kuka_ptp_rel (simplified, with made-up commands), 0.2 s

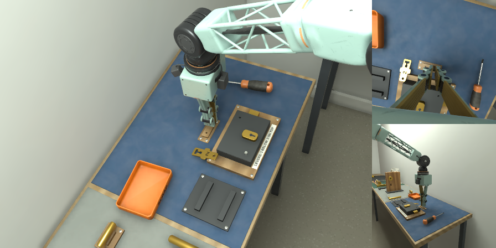R joints 13 63 56 0 61 162, 1035 -232 45, 0 0 -100, 9 -100 0, 7. Torso joints 146. Camera 683 345 990, 35 -46 -82, -88 -45 -13

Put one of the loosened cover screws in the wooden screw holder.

PTP_REL {A1 -0.01, A2 0.25, A3 -0.13, A4 0.00, A5 -0.11, A6 0.01}
GRIP(0.0)
